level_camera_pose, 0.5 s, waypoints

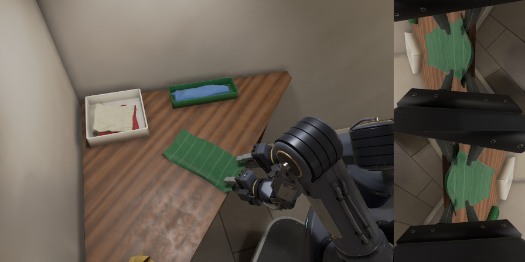R 202 861 541, -69 68 26, -64 -74 24, 29. L 150 861 451, -56 68 47, 52 73 -44, 28. Base. Camera 889, 3 78 62, 100 -4 0
R550715385431568526436426524029 L537715363444568547552573456028 B500500500

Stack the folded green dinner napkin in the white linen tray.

R551715385431568526436427524019 L537716363444568547552573456018
